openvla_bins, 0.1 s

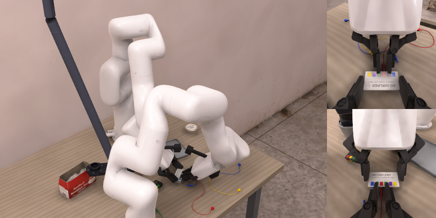R 98 261 1777, -72 43 55, 30 -52 80, 14. L 48 254 1797, 68 70 20, -30 52 -80, 69. Camera 1215, -1 -84 -54

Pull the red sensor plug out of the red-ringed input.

128 128 128 128 128 128 0 128 128 128 128 128 128 172
